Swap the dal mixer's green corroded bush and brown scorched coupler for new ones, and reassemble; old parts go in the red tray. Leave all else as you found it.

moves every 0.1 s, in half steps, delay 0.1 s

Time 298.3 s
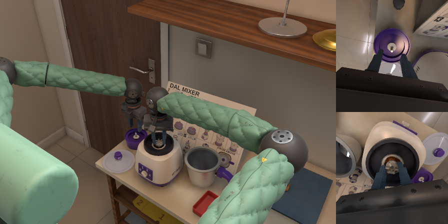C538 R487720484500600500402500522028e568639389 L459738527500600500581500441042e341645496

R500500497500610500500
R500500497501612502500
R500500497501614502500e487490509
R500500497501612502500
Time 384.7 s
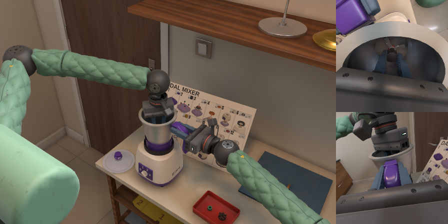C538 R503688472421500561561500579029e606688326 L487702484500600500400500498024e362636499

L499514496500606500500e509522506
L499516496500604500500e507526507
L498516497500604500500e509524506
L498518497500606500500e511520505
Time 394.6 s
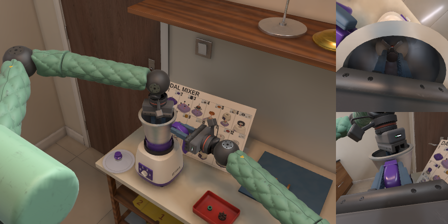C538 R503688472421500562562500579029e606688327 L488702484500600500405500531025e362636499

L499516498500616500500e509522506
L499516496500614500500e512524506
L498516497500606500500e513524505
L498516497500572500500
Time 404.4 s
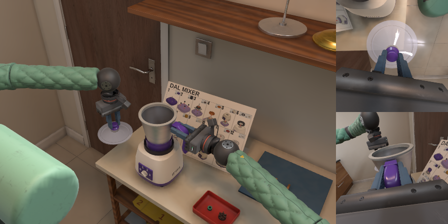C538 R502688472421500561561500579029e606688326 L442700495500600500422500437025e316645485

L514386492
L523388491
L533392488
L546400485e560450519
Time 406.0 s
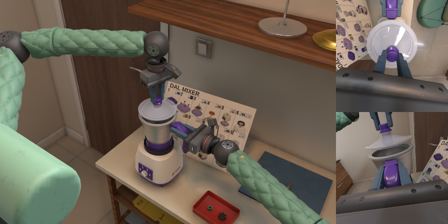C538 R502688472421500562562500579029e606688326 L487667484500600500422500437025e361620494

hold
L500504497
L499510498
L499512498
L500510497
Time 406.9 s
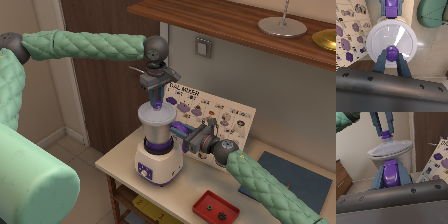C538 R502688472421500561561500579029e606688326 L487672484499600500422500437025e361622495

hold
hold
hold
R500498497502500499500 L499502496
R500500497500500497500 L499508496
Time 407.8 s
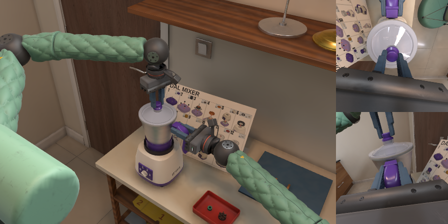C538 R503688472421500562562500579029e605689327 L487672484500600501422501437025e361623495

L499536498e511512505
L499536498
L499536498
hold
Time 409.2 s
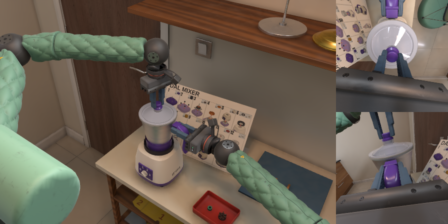C538 R503688472421500561561500579029e606689327 L487673484500600500422500437025e361622495

R499502496499500496540 L499492496500500500540
L499494496500500500540
L499494496500500500540
R499496496 L499496496500500500533
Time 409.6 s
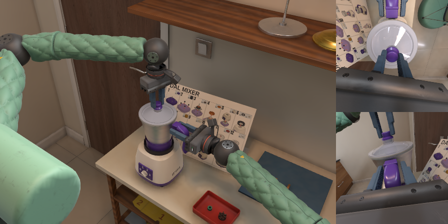C538 R503688472421501561561500579063e606687327 L487672484501600501422501437048e360622495

hold
L500498497
R505498494 L500492497
R515498487 L500480497
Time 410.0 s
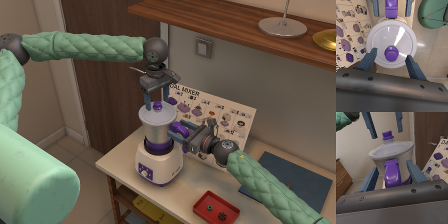C538 R503688472421501561561499579069e606687326 L487672484501600500423501437070e360622495

R530498474 L499462496
R549496458 L499446496e517480496
R562496446 L491440501e508478494
R567496442 L476444515e494488495
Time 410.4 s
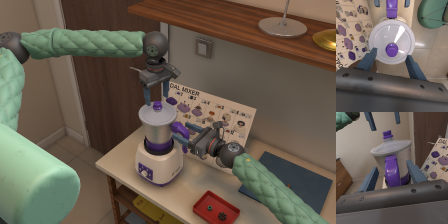C538 R510688466421502562562499579069e608687315 L486664484501600500422501437070e360618493

R560498450 L456460531e475504496
R548500461 L441474545e460514496
R533498474 L429486553e453522496
R517498486 L429494553e453524496
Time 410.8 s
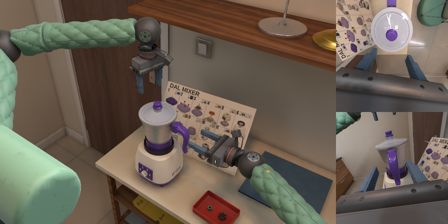C538 R523688456421501562562499579069e610687303 L477656492501600500422501437070e349620492

R507498493 L436496548e460522496
L449496536
L465496523501500502500
L481496511
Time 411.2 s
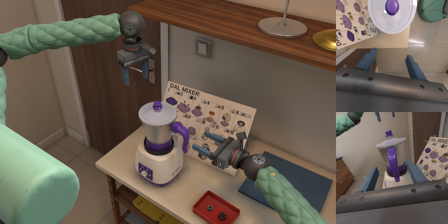C538 R524688455421502561561499579069e610687301 L465656501501600500422501437070e339624490

L494496502
hold
hold
hold
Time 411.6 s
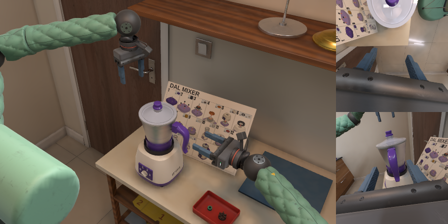C538 R524688455421501561561499579069e610687302 L463656503500600500422500437070e339624490

hold
hold
hold
hold
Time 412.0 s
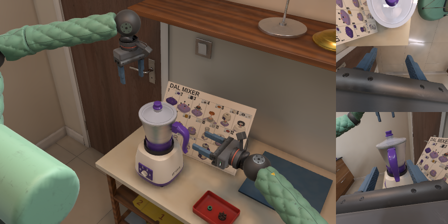C538 R524688455421501561561499579069e610687302 L463656503500600501422500437070e339624490

hold
hold
hold
hold
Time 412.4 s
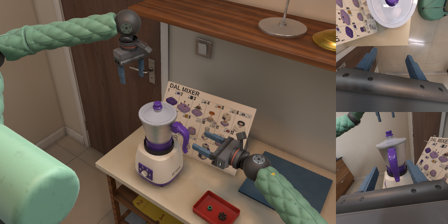C538 R524688455421501561561499579069e610687302 L463656502500600501422500437070e339624490

done
